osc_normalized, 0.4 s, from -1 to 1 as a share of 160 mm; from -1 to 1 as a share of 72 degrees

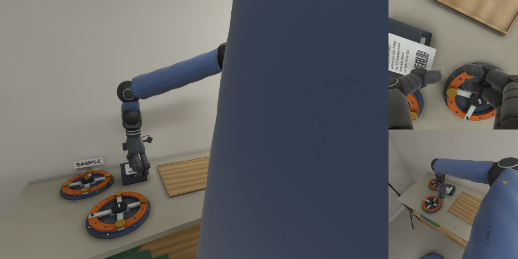R 802 71 97, 1 0 -100, -99 -14 -1, 37, tips 0 -31 158, 15 29 160, -15 29 160. Base. Camera 64 229 491, 82 -51 -26, -53 -85 -1

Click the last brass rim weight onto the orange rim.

[0.108, -0.701, 0.001, 0.000, 0.000, 0.000, 0.51, 0.000, 0.000, 0.000, 0.000, 0.000, 0.000, 0.000, 0.000, 0.000, 0.000, 0.000, 0.000]
